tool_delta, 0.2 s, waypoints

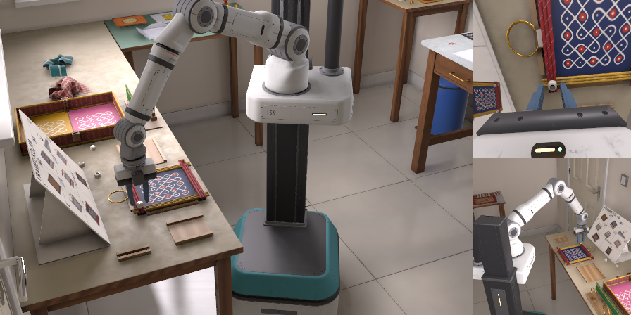R -309 987 1406, 0 100 0, 93 0 36, 32. Base. Camera 1037, -1 52 86, 100 2 0

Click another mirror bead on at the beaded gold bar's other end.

R532495482500500500500
